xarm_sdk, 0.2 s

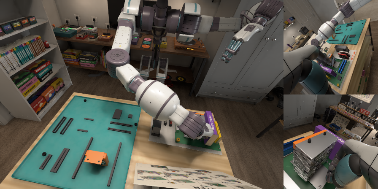R 679 284 60, -19 -4 -98, -28 96 2, 0, tips 22 47 153, 23 77 155, 9 54 90. L 331 429 385, 0 0 -100, -77 64 0, 119, tips 21 12 152, 34 -127 155, 9 -129 155. Base. Camera 1107 16 694, -74 -7 -67, -15 99 7
right.set_servo_cartesian([678.6, 284.5, 59.6, 179.0, -11.1, -163.4])
right.set_gripper_position(0)
right.move_thumb(21.6, 46.6, 152.9)
right.move_index(23.4, 77.4, 155.0)
right.move_middle(8.8, 54.1, 90.4)
left.set_servo_cartesian([330.7, 429.2, 384.9, -179.8, -0.1, -130.0])
left.set_gripper_position(850)
left.move_thumb(21.0, 12.1, 152.4)
left.move_index(33.8, -126.7, 154.7)
left.move_middle(8.6, -128.5, 154.6)
base.move(0.0, 0.0, 0.0)

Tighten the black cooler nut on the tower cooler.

right.set_servo_cartesian([679.4, 284.0, 59.1, 179.0, -11.1, -163.7])
right.set_gripper_position(3)
right.move_thumb(23.5, 63.0, 147.3)
right.move_index(26.2, 59.7, 149.0)
right.move_middle(8.8, 54.1, 86.5)
left.set_servo_cartesian([330.7, 429.0, 385.0, -179.7, -0.1, -130.0])
left.move_thumb(22.0, 12.5, 152.8)
left.move_index(33.9, -128.3, 154.8)
left.move_middle(8.6, -129.1, 154.6)
base.move(0.1, 0.0, 0.0)
